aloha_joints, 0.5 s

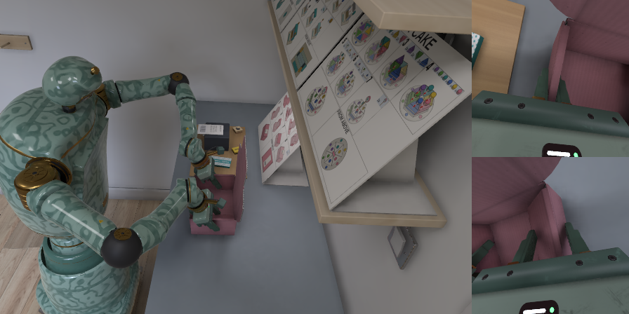R joints 102 40 -101 109 81 -69 102, 575 -116 54, 44 22 -87, -1 -97 -25, 52. L joints 110 24 -116 106 77 -77 117, 576 93 27, 51 0 -86, 1 -100 0, 9. Torso joints 224. Base. Camera 584 -935 993, 4 78 -62, 100 0 6
[1.923, 0.423, -2.027, 1.851, 1.352, -1.335, 2.040, 0.08, 1.788, 0.691, -1.769, 1.910, 1.415, -1.207, 1.782, 0.47, 0.224, 0.000, 0.000, 0.000]

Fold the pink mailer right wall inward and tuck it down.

[1.920, 0.425, -2.028, 1.860, 1.326, -1.335, 2.053, 0.00, 1.855, 0.483, -1.933, 1.881, 1.366, -1.560, 2.018, 0.31, 0.223, 0.000, 0.000, 0.000]
